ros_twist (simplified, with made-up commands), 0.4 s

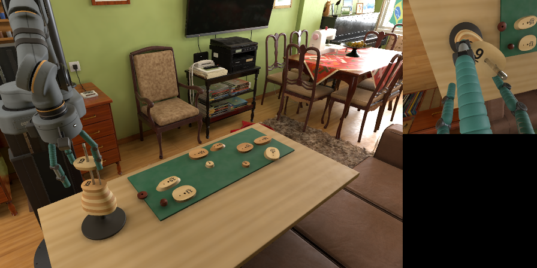R 512 71 1061, -8 11 -99, -58 80 13, 95. Base. Camera 1218 1 1526, -71 51 -49, 59 81 -1

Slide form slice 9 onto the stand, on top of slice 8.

twist: {linear: {x: -0.001, y: 0.003, z: -0.011}, angular: {x: 0.27, y: 0.20, z: 0.01}}
gripper: {position: 0.091}
cmd_vel: {linear: {x: 0.000, y: 0.000}, angular: {z: 0.000}}
